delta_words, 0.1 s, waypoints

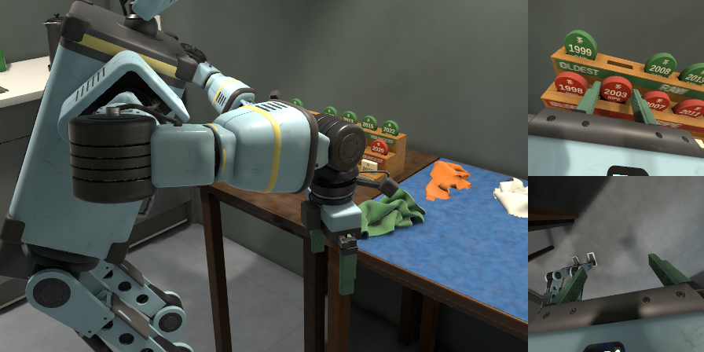R 88 485 710, 0 100 0, 27 0 -96, 110. L 99 580 1653, 66 31 68, 72 0 -70, 53. Base. Camera 1442, -2 42 91, 100 4 0

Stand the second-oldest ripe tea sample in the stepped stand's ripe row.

R right 0 L down 10 close 11 B500500500
